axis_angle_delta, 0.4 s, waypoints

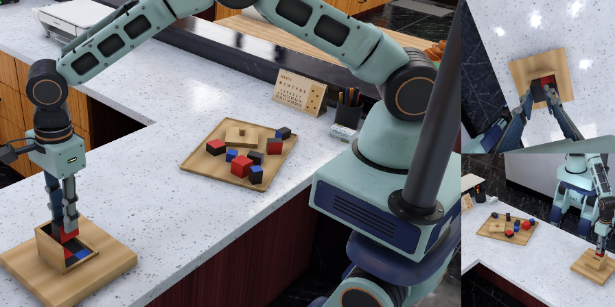R 457 456 143, 0 -1 -100, 100 1 0, 27. Base. Camera -278 881 793, 53 -67 -52, -75 -65 7

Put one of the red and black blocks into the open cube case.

position: -0.2 0.3 -5.2; gripper: 1.8
base: 0.0 0.0 0.0
